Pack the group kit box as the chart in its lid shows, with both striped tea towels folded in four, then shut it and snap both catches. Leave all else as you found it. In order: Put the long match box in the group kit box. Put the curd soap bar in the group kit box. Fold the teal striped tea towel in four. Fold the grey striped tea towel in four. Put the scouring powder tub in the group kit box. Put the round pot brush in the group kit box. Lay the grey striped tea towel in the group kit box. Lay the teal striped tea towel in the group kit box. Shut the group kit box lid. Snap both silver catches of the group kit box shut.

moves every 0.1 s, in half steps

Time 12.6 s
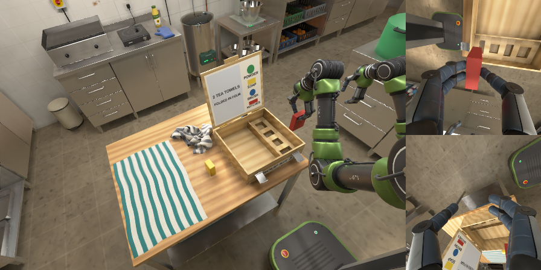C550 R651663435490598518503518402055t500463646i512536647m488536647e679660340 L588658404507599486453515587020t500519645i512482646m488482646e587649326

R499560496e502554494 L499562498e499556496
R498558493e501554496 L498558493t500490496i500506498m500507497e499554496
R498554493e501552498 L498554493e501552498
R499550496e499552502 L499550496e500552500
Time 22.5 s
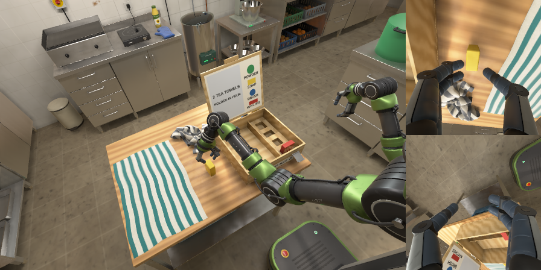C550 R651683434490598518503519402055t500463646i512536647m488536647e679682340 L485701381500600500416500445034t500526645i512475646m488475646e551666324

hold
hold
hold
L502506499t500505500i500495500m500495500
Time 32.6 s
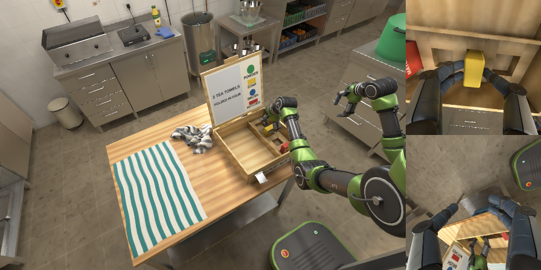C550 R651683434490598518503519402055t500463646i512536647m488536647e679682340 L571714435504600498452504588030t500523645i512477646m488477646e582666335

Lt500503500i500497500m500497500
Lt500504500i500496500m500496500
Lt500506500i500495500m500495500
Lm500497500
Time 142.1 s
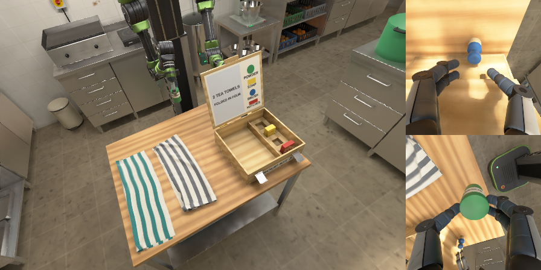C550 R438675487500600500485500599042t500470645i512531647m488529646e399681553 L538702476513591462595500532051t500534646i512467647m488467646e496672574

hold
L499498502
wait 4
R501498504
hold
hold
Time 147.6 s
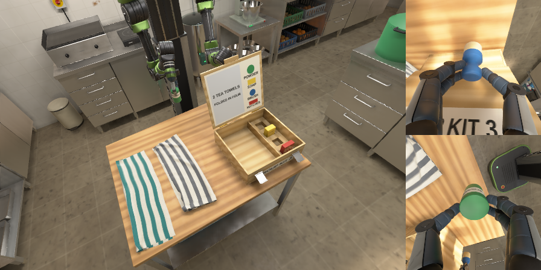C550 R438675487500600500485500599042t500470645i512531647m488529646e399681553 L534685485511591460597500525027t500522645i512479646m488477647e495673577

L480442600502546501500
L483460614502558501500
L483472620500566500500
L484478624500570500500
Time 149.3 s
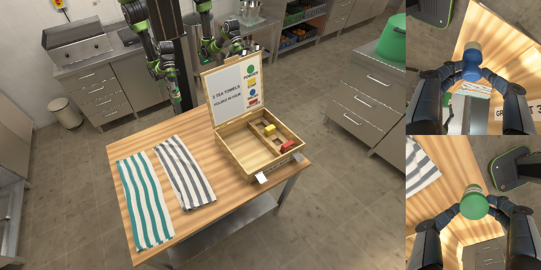C550 R438675488500600500485500599042t500470645i512531647m488529646e399681553 L526675535473591469575499434027t500522645i512479646m488477647e489682615

B499507500
L499500502 B499516500
B498525500
B497533500
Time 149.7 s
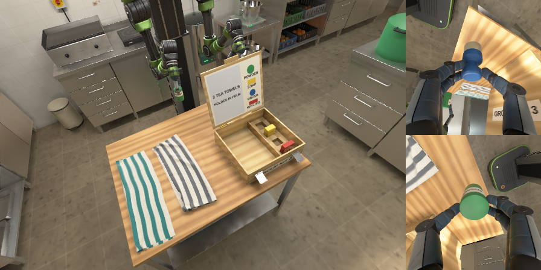C550 R444675491500600500485500599042t500470645i512531647m488529646e404681556 L531675539474592469575499434027t500522645i512479646m488477647e494682618

B496540500
B496547500
B496553500
B496558500
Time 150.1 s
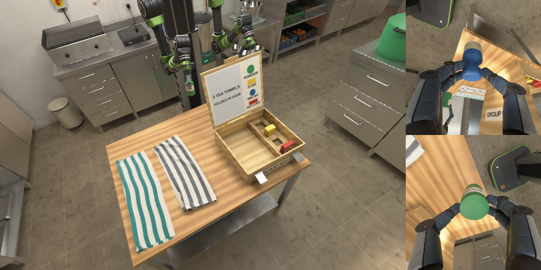C550 R461675503500600500485500599042t500470645i512531647m488529646e420681566 L549675551474591469575499434027t500522645i512479646m488477647e510683629

B495562500
B494565500
B494568500
B494569500
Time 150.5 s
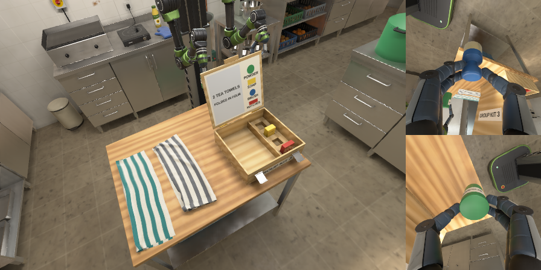C550 R485675518500600500485500599042t500470645i512531647m488529646e443681581 L572675566474591469575499434027t500522645i512479646m488477647e532683644

B494570500
B495569500
B495567500
B495563500
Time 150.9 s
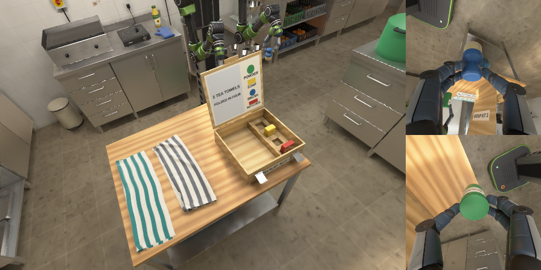C550 R510675534500600500485500599042t500470645i512531647m488529646e467681597 L597675582473591469575500434027t500522645i512479646m488477647e557682660

B495559500
B495554500
B496548500
B497542500
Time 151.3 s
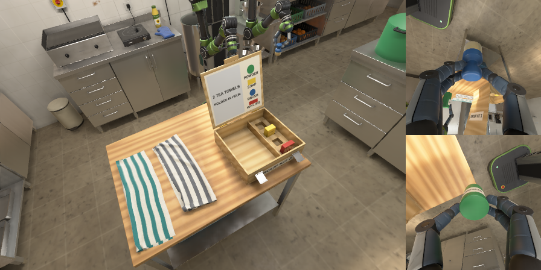C550 R528675547500600500485500599042t500470645i512531647m488529646e487681610 L616675594473591469575500434027t500522645i512479646m488477647e576683672

B497535500
B497527500
B498518500
B500510500
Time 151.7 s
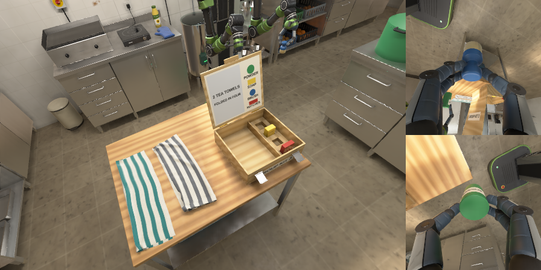C550 R537675553500600500485500599042t500470645i512531647m488529646e497681617 L624675600473591469575500434027t500522645i512479646m488477647e586683679

B502504500
B507505499
B514512497
B522519494
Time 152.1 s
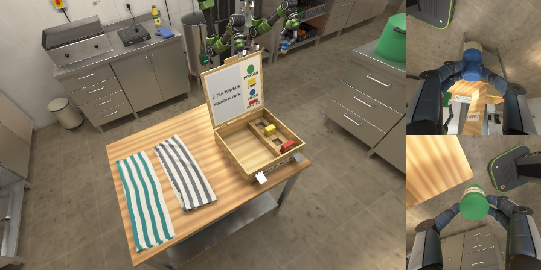C550 R539675550500600500486500599042t500470645i512531647m488529646e501681616 L627675597474592469575499433027t500522645i512479646m488477647e591682678

B530525493
B536531492
B542536491
B546539489
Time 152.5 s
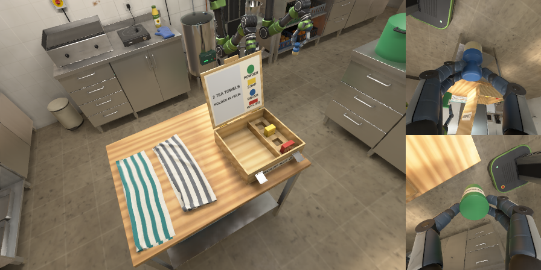C550 R557675543500600500488500599042t500470645i512531647m488529646e517681610 L646675588473591470573499432027t500522645i512479646m488477647e608683670

B550542488
B553544488
B554545488
B554545488
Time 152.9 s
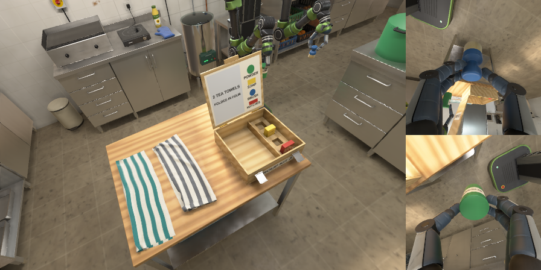C550 R579675531500600500492500600042t500470645i512531647m488529646e541681599 L670675572471591471570500429027t500522645i512479646m488477647e635682656

B553545488
B551543489
B547540489
B543536490
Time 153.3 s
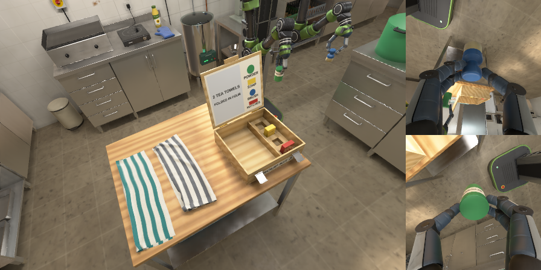C550 R601675519500600500495500600042t500470645i512531647m488529646e565681589 L692675558470591472568500427027t500522645i512479646m488477647e660683642

B538531491
B532526493
B524521495
B517515496
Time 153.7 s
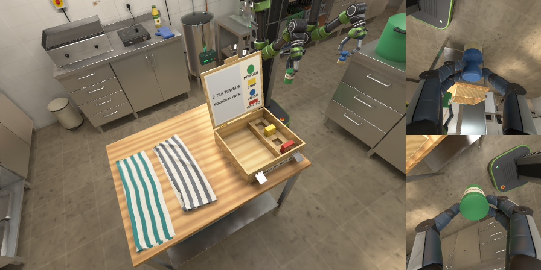C550 R613675511500600500497500600042t500470645i512531647m488529646e580681581 L705676548470591473567500425027t500522645i512479646m488477647e676683633

B509508498
B504503499
B504502497
B509505492
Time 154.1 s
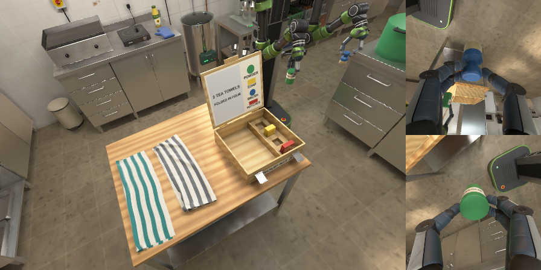C550 R613675511500600500498500600042t500470645i512531647m488529646e583681580 L706675547470591473566499425027t500522645i512479646m488477647e679683630

B516509488
B522513484
B527516481
B532519477
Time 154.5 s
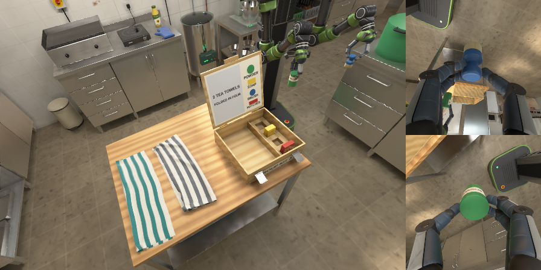C550 R617675503500600500503500600042t500470645i512531647m488529646e588681575 L711675535468591474562500422027t500522645i512479646m488477647e687682621

B536521473
B541523470
B545525467
B549527464
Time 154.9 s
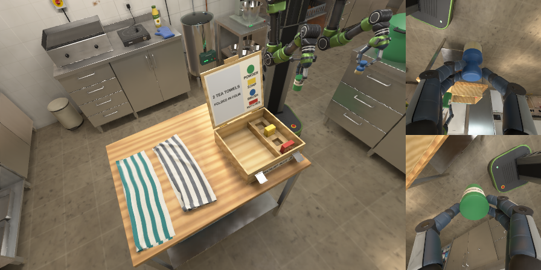C550 R620675491500600500512500599042t500470645i512531647m488529646e599681565 L717675514466591477555499416027t500522645i512479646m488477647e701682603

B553529461
B557531459
B559532457
B561533455
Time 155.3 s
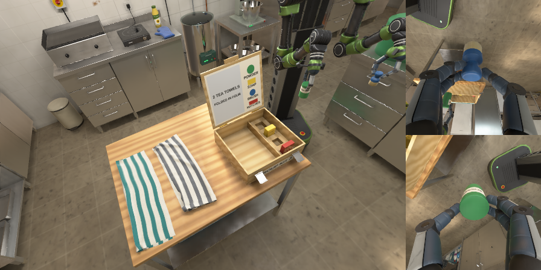C550 R624675474500600500524500597042t500470645i512531647m488529646e611681551 L723675484464591482544500410027t500522645i512479646m488477647e717682576

B563534453
B565536452
B566536452
B567536452
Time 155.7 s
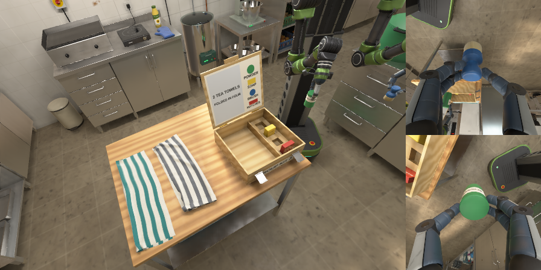C550 R626675454500600500538500593042t500470645i512531647m488529646e623681532 L725675451461591487531500405027t500522645i512479646m488477647e732682542

B567536452
B566536452
B565535453
B563534454
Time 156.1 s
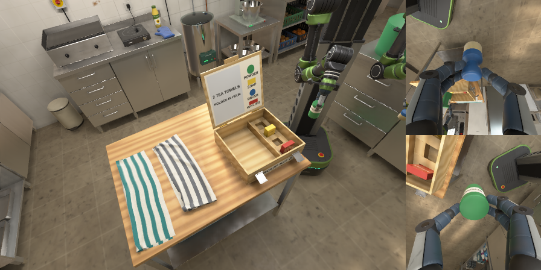C550 R624675434500600500550500587042t500470645i512531647m488529646e633681512 L722675416460591493517500402027t500522645i512479646m488477647e742682506

B561534455
B559533456
B557531458
B553529461
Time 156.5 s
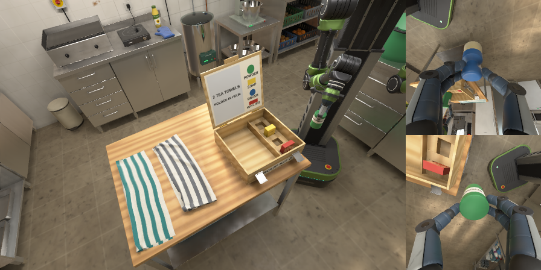C550 R621675416500600500561500579042t500470645i512531647m488529646e639681492 L716675387459591498505500400027t500522645i512479646m488477647e746682473

B550527464
B546525467
B541523469
B536521473
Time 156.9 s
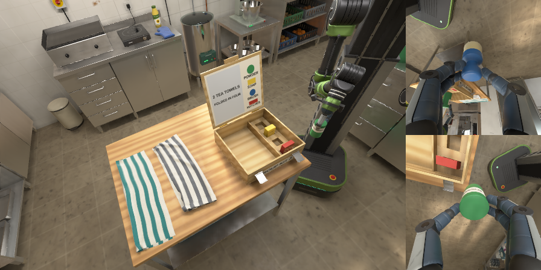C550 R616675403500600500568500573042t500470645i512531647m488529646e642681476 L708675365459591502495500400027t500522645i512479646m488477647e747683446

B532519476
B527516480
B521512484
B516509488
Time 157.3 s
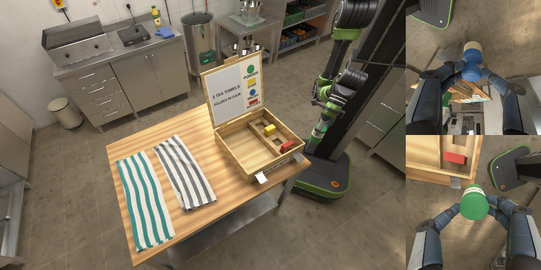C550 R613675396500600500572500569042t500470645i512531647m488529646e643681467 L703675352459591504490500401027t500522645i512479646m488477647e746683430

B511506492
B506504496
B502503497
B502506492
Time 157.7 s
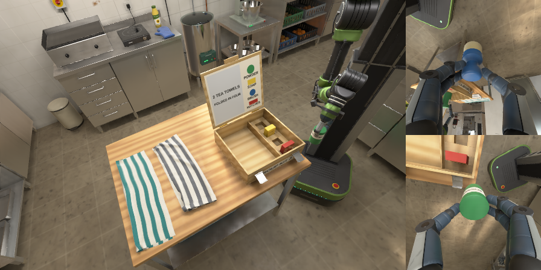C550 R612675395500600500573500568042t500470645i512531647m488529646e644681464 L701675350460591504488499401027t500522645i512479646m488477647e746683426

B504511485
B507518477
B509523469
B512529462
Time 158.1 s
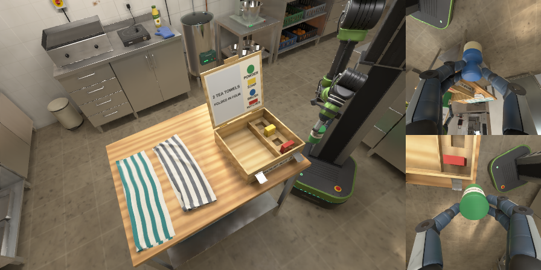C550 R612675396500600500578500563042t500470645i512531647m488529646e648681462 L697675344460591507481499402027t500522645i512479646m488477647e747682418

B514534455
B516538449
B518542443
B520546437
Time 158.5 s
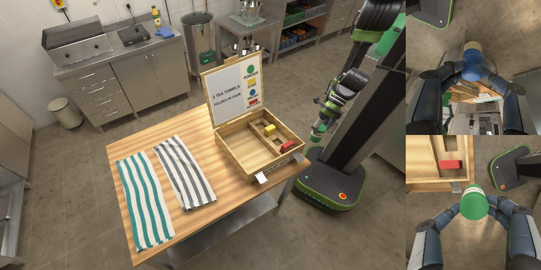C550 R613675397500600500587500550042t500470645i512531647m488529646e658681458 L689675333462591513466499406027t500522645i512479646m488477647e750682399

B522550432
B524554428
B525557424
B526559420
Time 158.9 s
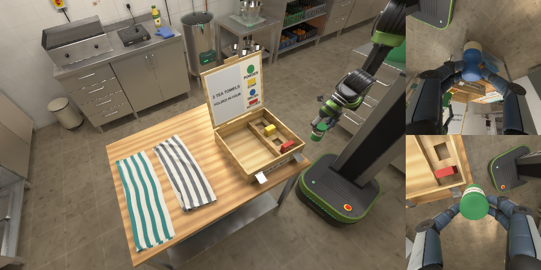C550 R615675399500600500595500530042t500470645i512531647m488529646e671681449 L675675320465591521446499416027t500522645i512479646m488477647e749682372

B528560417
B529562415
B529563414
B529563414
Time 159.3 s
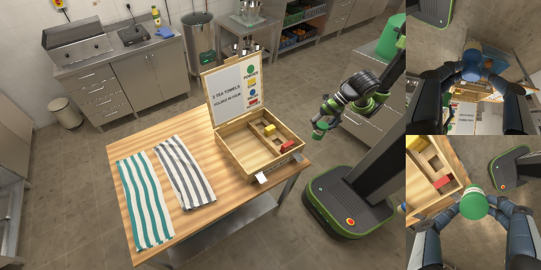C550 R617675400500600500600500505042t500470645i512531647m488529646e683681435 L656675309472591529427500432027t500522645i512479646m488477647e740682342

B529563414
B529563414
B528562416
Li500507498 B527560418
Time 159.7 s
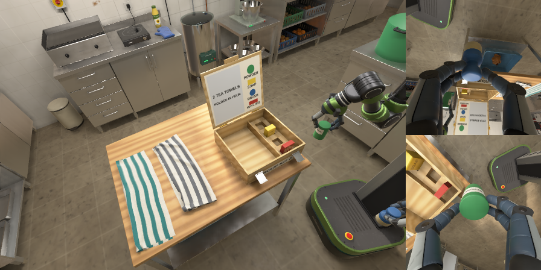C550 R619675401500600500598500480042t500470645i512531647m488529646e692681418 L634675302480591535412500452027t500522645i512479646m488477647e723682314

B526558421
B525556424
B524553428
B522550432
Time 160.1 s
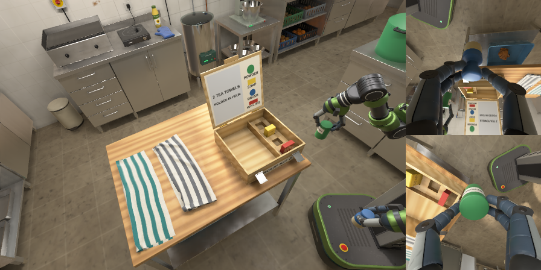C550 R621675401500600500591500459042t500470645i512531647m488529646e696681402 L614675302488591539404500472027t500522645i512479646m488477647e703682293

B520546438
B518542444
B516537450
Rt500509499i500489497m500491498 B514533455
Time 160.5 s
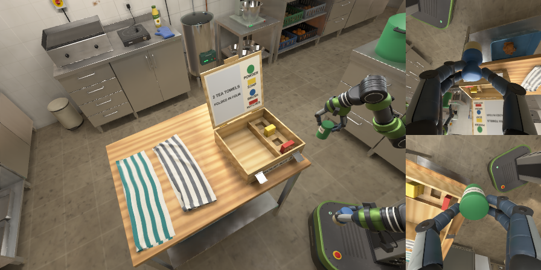C550 R622675401500600500584500445042t500470645i512531647m488529646e697681389 L600675304495591540401500488027t500522645i512479646m488477647e686682280

B511528462
B509523470
B506517478
Rt500511497i500491498 B504511485
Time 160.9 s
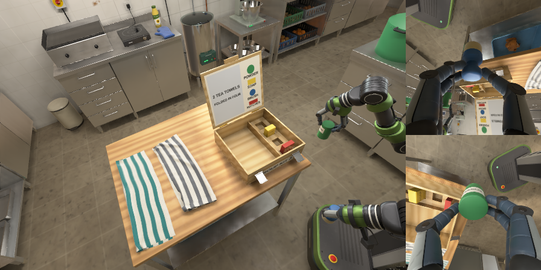C550 R623675401500600500579500438042t500469646i512530646m488528646e696681382 L592675306498591541400500496027t500522645i512479646m488477647e675682275

B502505492
B502504494
B505509487
B510518475
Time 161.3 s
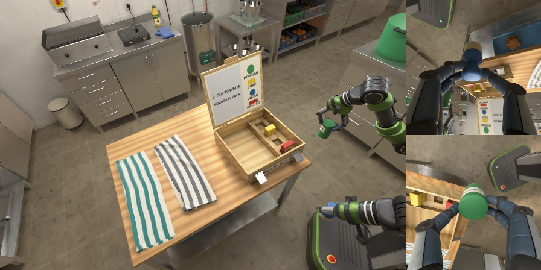C550 R624675403500600500577500436042t500469645i512530646m488528646e696681380 L591675309499591540400499500027t500522645i512479646m488477647e672683274

B515528463
B520536452
B524543442
B528548433
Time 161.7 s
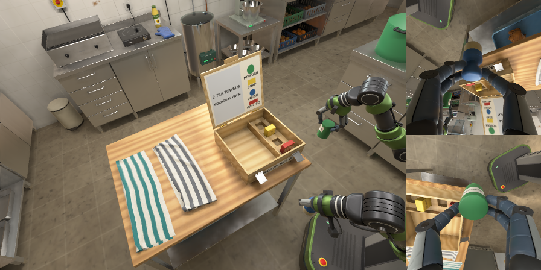C550 R623675402500600500566500425042t500469645i512530646m488528646e692681371 L576675315505591540401499514027t500522645i512479646m488477647e653682269

B530551427
B532554423
B533556421
B534556420
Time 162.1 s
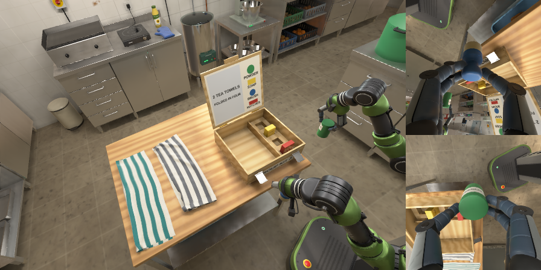C550 R623675404500600500548500412042t500469645i512530646m488528646e683681358 L557675329514591538407499536027t500522645i512479646m488477647e623682267

B533554422
B532552425
B529549431
B525544439
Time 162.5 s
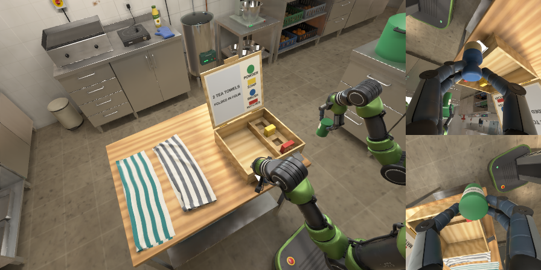C550 R623675405500600500528500404042t500469645i512530646m488528646e672681347 L542675346522591534417500555027t500522645i512479646m488477647e593682272

B520537448
B516529459
B512521470
B507512483
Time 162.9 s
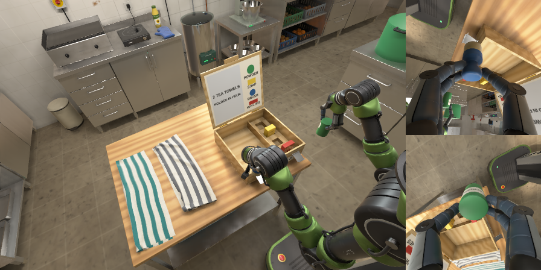C550 R623675406500600500517500401042t500469645i512530646m488528646e665681342 L537675356526591531423500564027t500522645i512479646m488477647e577683277

hold
hold
hold
hold
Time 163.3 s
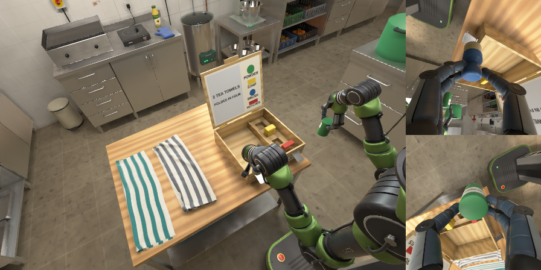C550 R624675406500600500517500401042t500469645i512530646m488528646e664681342 L538675357526591531424499565027t500522645i512479646m488477647e576683278

hold
hold
hold
hold
